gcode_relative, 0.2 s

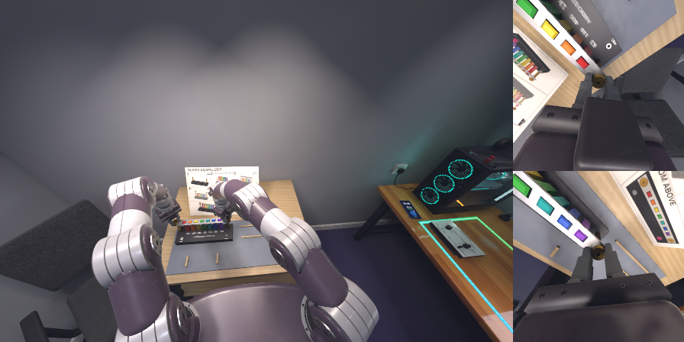R 502 105 143, 0 -3 -100, 81 -58 1, 25. L 506 365 144, 0 2 -100, -63 78 2, 25. Base. Camera 28 -4 930, 71 -6 -70, -9 -100 0

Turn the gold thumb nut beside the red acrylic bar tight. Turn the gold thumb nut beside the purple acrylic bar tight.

T1 G91 G1 X0.0 Y0.0 Z0.0 A0.1 B0.6 C18.4 S39.8
T2 G91 G1 X0.3 Y-0.2 Z0.0 A0.0 B-0.3 C18.4 S39.8
